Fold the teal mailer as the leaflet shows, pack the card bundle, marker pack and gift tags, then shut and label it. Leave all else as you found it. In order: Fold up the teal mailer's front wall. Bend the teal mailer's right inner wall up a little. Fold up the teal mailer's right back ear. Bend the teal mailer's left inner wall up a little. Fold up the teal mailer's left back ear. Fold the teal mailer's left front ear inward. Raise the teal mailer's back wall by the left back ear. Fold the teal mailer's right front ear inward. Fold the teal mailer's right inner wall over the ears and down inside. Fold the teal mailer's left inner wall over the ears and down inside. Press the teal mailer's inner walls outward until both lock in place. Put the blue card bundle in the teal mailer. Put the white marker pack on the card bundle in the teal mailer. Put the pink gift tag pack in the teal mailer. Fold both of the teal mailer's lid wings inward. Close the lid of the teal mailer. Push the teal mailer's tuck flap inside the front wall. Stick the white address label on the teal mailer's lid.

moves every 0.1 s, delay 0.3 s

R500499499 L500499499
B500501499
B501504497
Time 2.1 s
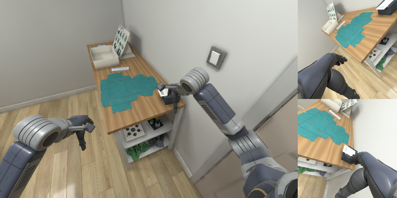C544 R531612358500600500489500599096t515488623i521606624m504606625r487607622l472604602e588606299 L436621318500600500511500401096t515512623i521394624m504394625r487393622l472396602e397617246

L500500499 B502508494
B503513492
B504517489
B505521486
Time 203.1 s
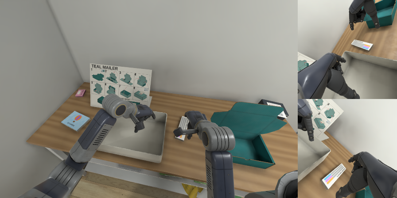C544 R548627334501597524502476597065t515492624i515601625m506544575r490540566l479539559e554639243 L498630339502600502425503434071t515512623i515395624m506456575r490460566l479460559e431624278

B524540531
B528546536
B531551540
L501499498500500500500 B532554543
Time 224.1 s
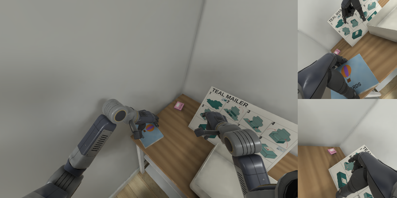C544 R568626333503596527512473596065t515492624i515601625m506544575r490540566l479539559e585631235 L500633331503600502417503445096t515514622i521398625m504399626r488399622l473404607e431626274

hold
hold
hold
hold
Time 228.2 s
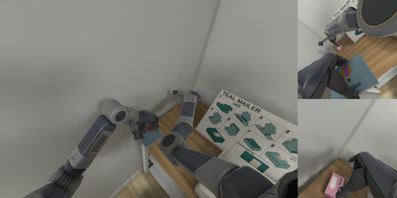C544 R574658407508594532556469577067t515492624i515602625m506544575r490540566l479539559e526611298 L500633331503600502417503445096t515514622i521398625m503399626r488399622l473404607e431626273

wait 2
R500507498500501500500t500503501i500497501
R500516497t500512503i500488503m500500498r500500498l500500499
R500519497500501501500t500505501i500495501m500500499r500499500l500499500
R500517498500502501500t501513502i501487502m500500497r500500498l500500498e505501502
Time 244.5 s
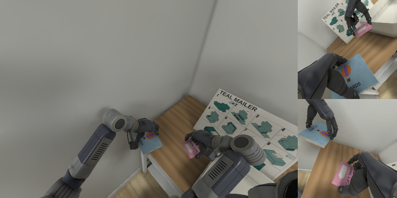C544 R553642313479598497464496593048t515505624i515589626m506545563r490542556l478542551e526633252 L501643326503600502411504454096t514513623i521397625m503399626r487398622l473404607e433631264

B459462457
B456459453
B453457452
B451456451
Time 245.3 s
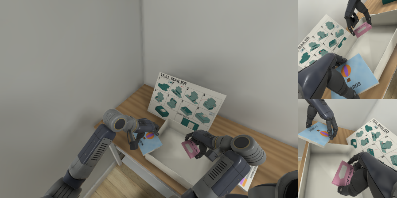C544 R552643314479598497464495593048t515505624i515589626m506545563r490542556l478542551e524633253 L500643326503600502411503454096t514513623i521397625m503399626r487398622l473404607e430631265

B465468464
B471473470
B478479477
B486486484
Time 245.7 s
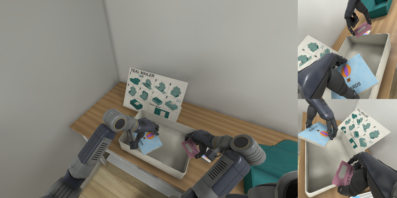C544 R551643314479598497464495593048t515505624i515589626m506545563r490542556l478542551e521633255 L499643327502600502411503454096t514513623i521397625m503399626r487398622l473404607e427631266

B493493492
B497495496
B497490493
B494481485
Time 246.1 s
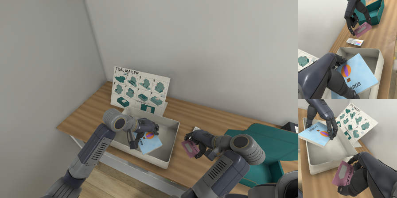C543 R551643315479598497464495593048t515505624i515589626m506545563r490542556l478542551e523633254 L499643327502600502411503454096t514513623i521397625m503399626r487398622l473404607e429631266

B490470477
B487461471
B484453465
B482448460
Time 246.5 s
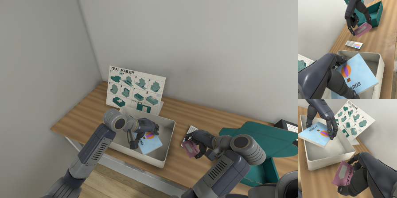C544 R553642314480598497464496593048t515505624i515589626m506545563r490542556l478542551e527633252 L501643326503600502411504454096t514513623i521397625m503399626r487398622l473404607e433630265

B480443456
B479440454
B478439453
Li500511503r501505501 B477439452
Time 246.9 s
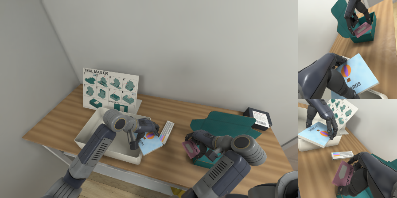C544 R552643314479598497464495593048t515505624i515589626m506545563r490542556l478542551e524633252 L500643326503600502411503454096t514513623i521397625m503399626r487398622l473404607e431631265

B478439453
B479442455
B481447459
B483453463
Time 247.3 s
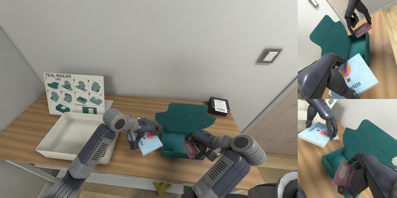C544 R552643314479598497464495593048t515505624i515589626m506545563r490542556l478542551e519633254 L500643326503600502411503454096t514513623i521397625m504398626r488398622l473404607e426631265

R497499499 B486460469
B489468475
B493477482
B496486489
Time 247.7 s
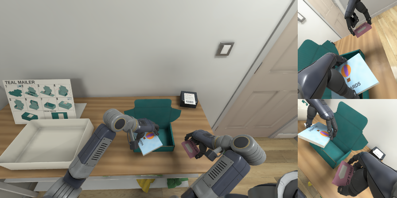C544 R551643314479598497464495593048t515505624i515589626m506545563r490542556l478542551e523633253 L499643327502600502411503454096t514512623i521397625m504398626r488398622l473404607e429631265

hold
hold
hold
Lt500463505m501516501
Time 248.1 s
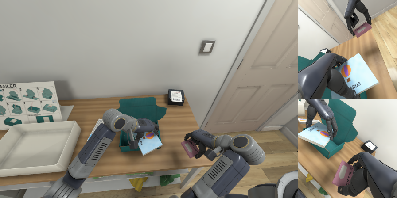C544 R551643314479598497464495593048t515505624i515589626m506545563r490542556l478542551e523633253 L499643327502600502411503454096t514512623i521397625m504398626r488398622l473404607e430631265

hold
hold
hold
hold
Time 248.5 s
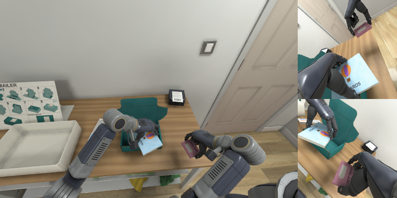C544 R552643314479598497464495593048t515505624i515589626m506545563r490542556l478542551e524633253 L500643327503600502411503454096t515512623i521397625m504398626r488398622l473404607e431631265

hold
L498498502500493500500
L497498505500485500500
L496497506500483500500
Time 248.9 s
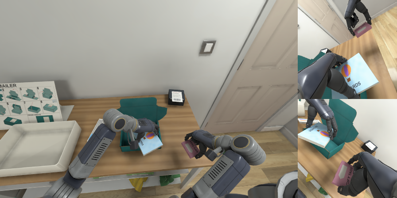C544 R552643314479598497464495593048t515505624i515589626m506545563r490542556l478542551e524633253 L500643327503600502412503452096t515512623i521396625m504398626r488398622l473404607e431631265

L496497506500483500500
L496498506500483500500
L496498506500483500500
L496497506500484500500
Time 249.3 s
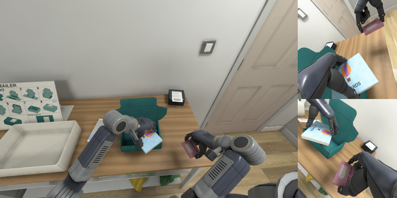C544 R552643314479598497464495593048t515505624i515589626m506545563r490542556l478542551e524633253 L498642329502600502425503434096t515512623i521396625m504398626r488398622l473404607e432632264

L496497505501484500500
L496498505501483500500
L496498506500483500500
L496497506500483500500
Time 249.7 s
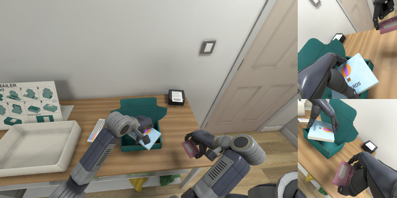C544 R552643314479598497464495593048t515505624i515589626m506545563r490542556l478542551e524633253 L496641333502600503447504415096t515512623i521396625m504398626r488398622l473404607e435633263

L496497506500483500500
L496498506500484500500
L496498506500484500500
L496498506500483501500
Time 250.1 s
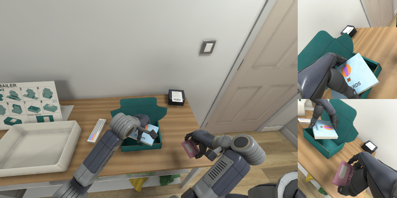C544 R552643314479598497464495593048t515505624i515589626m506545563r490542556l478542551e524633253 L494641336501600503472503404096t515512623i521396625m504398626r488398622l473404607e437632264

L496497506500483501500
L496497506500484500500
L496498506500484500500e504494513
L496498506500483500500
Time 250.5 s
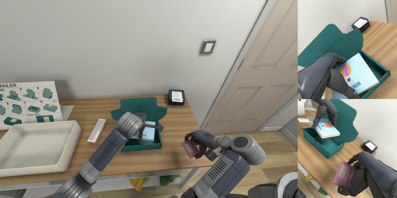C544 R552643314479598497464495593048t515505624i515589626m506545563r490542556l478542551e524633253 L493640339500600503494503400096t515512623i521396625m504398626r488398622l473404607e439631268

L496497505500484500500
L498497503500491500500
hold
L500499499500500500500
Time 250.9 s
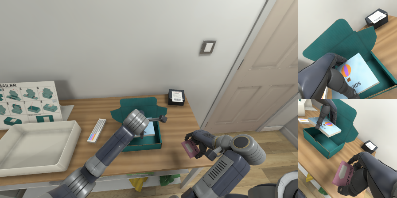C544 R552643314479598497464495593048t515505624i515589626m506545563r490542556l478542551e524633253 L491639342500600503521503402096t515512623i521396625m504398626r488398622l473404607e442629273

hold
R500500499 L499500499
R500505499e500505500 L500505499e499505500
R500513499e500513500 L500512499e500513501
R499519499e499519500 L500519499e500519500
R499523499e498520499 L500522499e500521499
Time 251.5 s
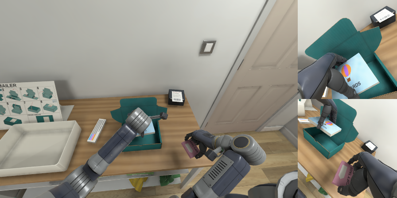C544 R552643314479598497464495593048t515505624i515589626m506545563r490542556l478542551e524634253 L490639342500600503522503402096t515512623i521396625m504398626r488398622l473404607e442629274

R500523499e498520499 L500522499e500521499
R500518498e501521500 L500518498e500519501
R500510498e504518501 L500511498e500514503
hold
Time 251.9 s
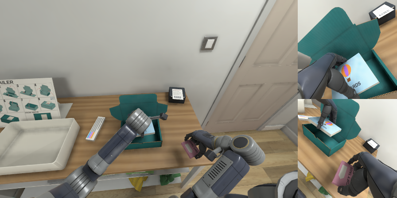C544 R552644314479598497464495593048t515505624i515589626m506545563r490542556l478542551e523633253 L491641342500600503521503402096t515512623i521396625m504398626r488398622l473404607e442629273

hold
hold
hold
hold
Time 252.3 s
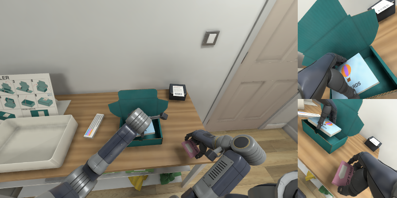C544 R552642314479598497464495593048t515505624i515589626m506545563r490542556l478542551e524633253 L491639342500600503521503402096t515512623i521396625m504398626r488398622l473404607e442628274

Rt503533496i502467496r500501500 L499507505
L500515510
L500519507
L500520502
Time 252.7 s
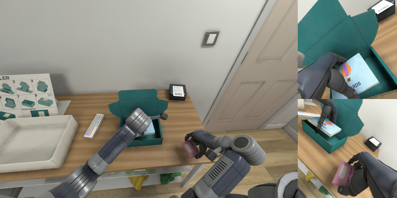C544 R552643314479598497464495593048t515505624i515589626m506545563r490542556l478542551e524633253 L491641343500600503521503402096t515512623i521396625m504398626r488398622l473404607e442628274

L500520500
L499520499
L499520499
L500519499
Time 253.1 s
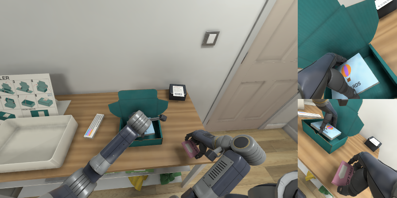C544 R552643314479598497464495593048t516504624i514589626m506545563r490543556l478542551e524633253 L491650345500600502521502402096t515512623i521396625m504398626r488398622l473404607e442630270

L500517499
Rt501533496i504467496 L500514499t499473504i500509502m500512500r501504501
L500507499t499491502i500503501m500504500r500501500
L500501499t500501500i500499500m500499500r500499500l500499500
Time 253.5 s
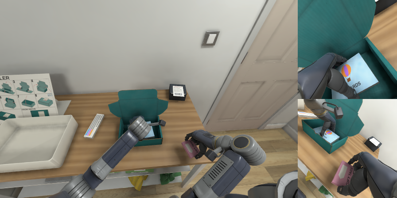C544 R552643314479598497464495593048t516504624i514589626m506545563r490543556l478542551e524633253 L491658345500600502521502402096t515512623i521396625m504398626r488398622l473404607e442632266

Lt500501499i500498499m500498500r500498500l500498499
Lt500502499i500496498m500496499r500496499l500497498
Lt500502499i500495498m500496498r500495498l500495498
Lt500505497i500490495m500494497r500493497l499487492
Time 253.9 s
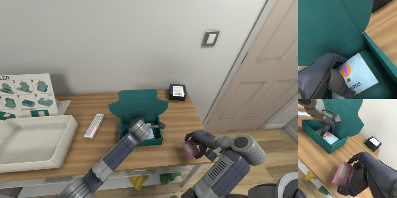C544 R552643314479598497464495593048t515505624i516589626m506545563r490543556l478542551e524633253 L491661345500600503521503402096t515516622i521396625m504396626r488396622l473404607e442633265

Li500489494m500492496l499487492
Lt500502499i500492496m500492497l499491494
Lt500502499m501492497r500498499l499494496
Lt500503498i500497498m501491497l499494496
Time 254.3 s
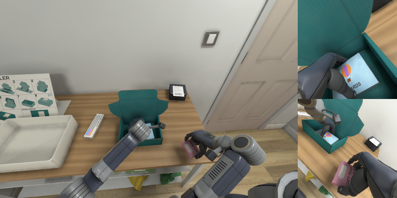C544 R552643314479598497464495593048t515505624i516589626m506545563r490543556l478542551e524633253 L491661345500600503521503402096t515518620i521390623m504393624r488389620l473396602e442633265

Lt500505497l499496498
Lt500507495m500492497
hold
Lt501507496
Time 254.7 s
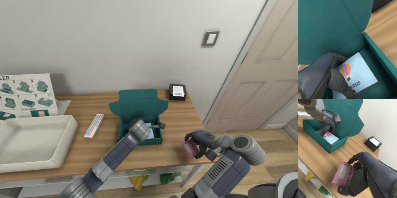C544 R552643314479598497464495593048t515505624i516589626m506545563r490543556l478542551e524633253 L491661345500600502521502402096t515516621i521390622m505389622r488387619l472390598e442633265

Li500500499m500495498
Lt501500500i500503500m499500500
Lt500492503i500506501m499503501
Lt500493503i500509503r500508503l500507505
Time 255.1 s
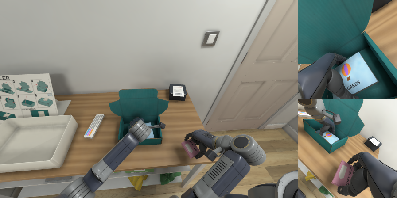C544 R552643314479598497464495593048t515505624i516589626m506545563r490543556l478542551e524633253 L491661345500600503521503402096t515516619i521390622m505389622r488387619l472390598e442633265

Lt500493502i500507502r500509503
Lt500499501m500502502r500510502l500508505
Lt500501500i500504501m500501501
Lt500502499i500502501m500500501
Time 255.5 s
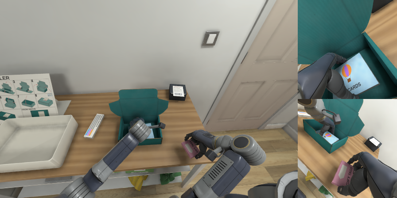C544 R552643314479598497464495593048t515505624i516589626m506545563r490543556l478542551e524633253 L491660346500600503521503402096t515513621i521397625m504391623r488391620l472393601e442633265

L500499499t500502499i501500500
L500492498m500499500
L500485498t500501500i500499500
L500485499
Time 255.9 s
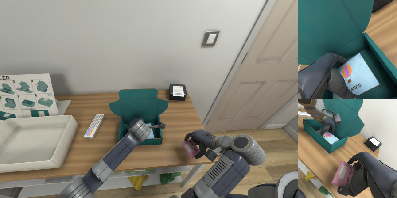C544 R552643314479598497464495593048t515505624i516589626m506545563r490543556l478542551e524633253 L491660346500600503521503402096t515516620i521399626m504392624r488398621l472399604e442633265

L500487500t500498501i500498499m500504501r500499500l500499499
L500484500t500492504
L498478498m500504501
L494467492t500497502m500504501l500498499e496494511
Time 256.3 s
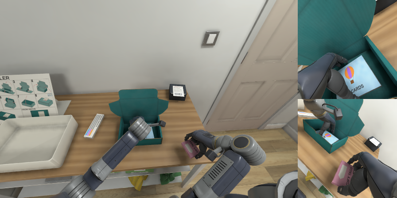C544 R552643314479598497464495593048t515505624i516589626m506545563r490543556l478542551e524633253 L491655345500600503521503402096t515517620i521398626m504392624r488399621l472399604e442632268

L488461486500501500500t500497501m500503500
L480473483501506501500t500497501i500502501m500503500l501500501
L475488481502512503500t500490502i500505501m500503500
L474498481502515503500t500499500i500499500m501500500
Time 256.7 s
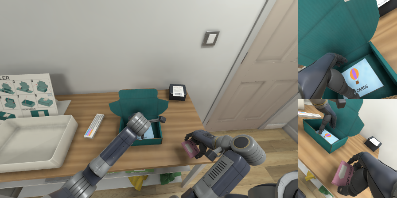C544 R552643314479598497464495593048t515505624i516589626m506545563r490543556l478542551e524633253 L489643343500600503521503402096t515511624i521398625m504397625r488398621l471397603e441630271

L476501483502517503500t500498500i500502499m500504500r500505500l500502501
L477501485502518504500t500492499i500509499m500511500r500512500l500505502
L477501485502518504500t500493501i500503500m500502500r500506500l500504502
L477501484503518503500t500499500i500500499m500502500r500503500l500503501
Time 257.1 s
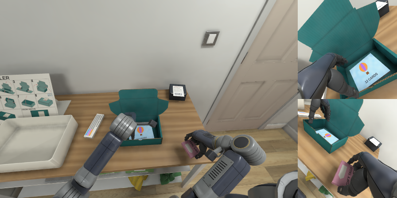C544 R552643314479598497464495593048t515505624i516589626m506545563r490543556l478542551e524633253 L478639336497600506503506400090t515505625i521400626m504399625r488398621l473400605e436635258

Rt503533496 L477501484503518503500t500497500i500503500m500504500r500503500l499503501
L476501487503518504500t500499499i500504500m500505500
L475501491503518504500i500505500m500504500
L474502496503518504500i500501500
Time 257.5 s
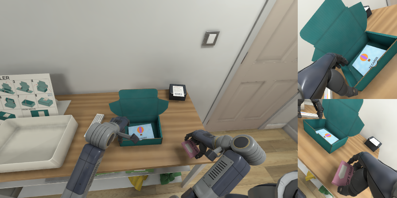C544 R552643314479598497464495593048t515505624i516589626m506545563r490543556l478542551e524633253 L467639329494599512471510405079t515500625i521406625m504406625r488407621l473406607e440639241

L473503500502518504500t500487500i500508500m500505499
L474503506502518504500t500498500i500501500m500501500
L476504511503518503500
L478504514503517503500
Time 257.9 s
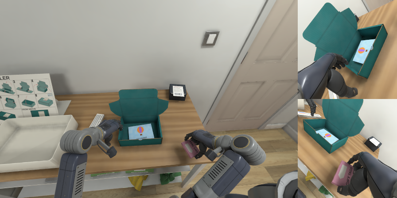C544 R552643314479598497464495593048t516504624i516589626m506545563r490543556l478542551e524633253 L455640327493598518446512417070t515496624i521411625m504411625r488410621l472408608e442639237

L479503516503517504500m500499500e470493518
L480503517502518504500i500499500e469491519
L480504517502518503500e472489520
L481503517503518503500
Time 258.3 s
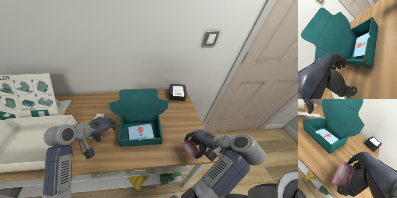C544 R552643314479598497464495593048t516504624i516589626m506545563r490543556l478542551e524633253 L446641332494597523428512432070t515496624i521411625m504411625r488410621l472408608e432637244

L481503517503517503500
L481503518503517503500
L480503518503518504500
L481503517503518504500
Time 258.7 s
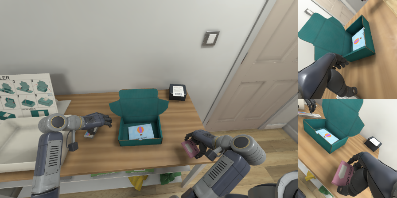C544 R552643314479598497464495593048t516504624i516589626m506545563r490543556l478542551e524633253 L436643341496596529410509458070t515496624i521411625m504410625r488410621l472408608e420631252

L481503517503517503500
L480503517503517503500
L480503517503518504500
L481504517503518504500
